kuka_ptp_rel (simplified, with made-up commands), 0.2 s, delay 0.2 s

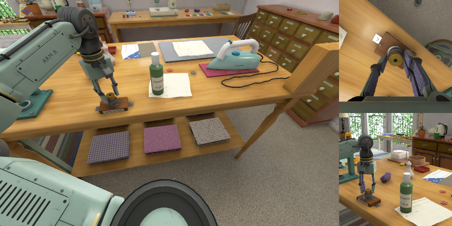R joints -75 107 73 97 -109 -104 -67, 671 194 71, 0 0 -100, -65 76 0, 43. Torso joints 591. Base. Camera 235 -8 415, 67 -7 -74, -10 -100 0

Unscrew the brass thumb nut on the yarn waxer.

PTP_REL {A1 -0.01, A2 -0.14, A3 -0.28, A4 -0.14, A5 -0.01, A6 -0.22, A7 23.95}
SET_torso({t1 -0.9})
